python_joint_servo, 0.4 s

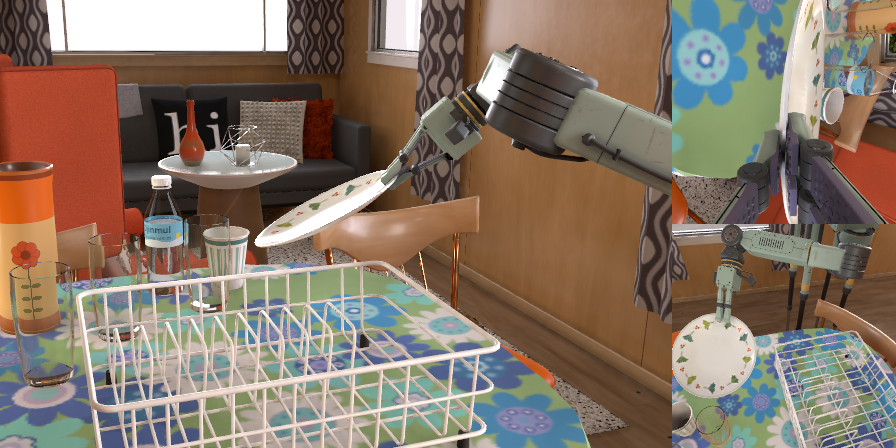R joints 28 111 89 96 -65 -96 -8, 491 -583 962, 66 -32 -68, 62 -28 73, 3. Torso joints 572. Camera 1006 504 1200, -35 -90 -26, -93 36 1
arm.servo_j([0.492, 1.945, 1.547, 1.675, -1.130, -1.671, -0.133])
arm.gripper.move(0.003)
torso.move(0.572)

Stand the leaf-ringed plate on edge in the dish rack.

arm.servo_j([0.536, 1.999, 1.354, 1.222, -1.419, -1.793, 0.015])
arm.gripper.move(0.000)
